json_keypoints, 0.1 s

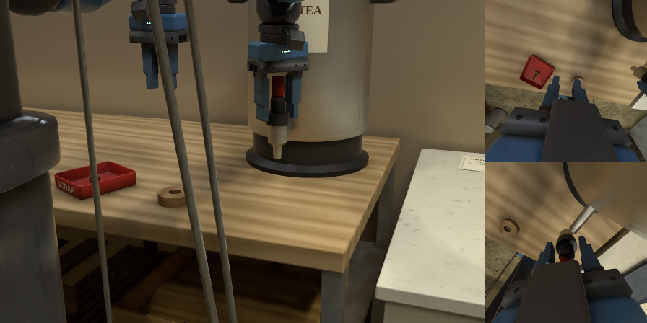R 592 -5 144, 0 0 -100, 73 -69 0, 49. L 568 210 189, 0 0 -100, -1 -100 0, 28. Base. Camera -345 -303 357, 89 35 -30, 36 -93 -1
{"right": {"points": [591.7, -5.0, 264.2, 567.0, 19.0, 144.2, 617.0, -28.2, 144.2]}, "left": {"points": [567.9, 210.6, 309.2, 567.4, 186.7, 189.2, 567.8, 234.2, 189.1]}, "base": [0.0, 0.0, 0.000]}

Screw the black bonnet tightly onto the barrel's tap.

{"right": {"points": [591.8, -4.8, 263.7, 559.1, 5.9, 143.7, 624.6, -14.6, 143.7]}, "left": {"points": [568.0, 210.6, 309.1, 567.5, 186.7, 189.1, 567.9, 234.3, 189.1]}, "base": [-0.1, -0.1, 0.000]}
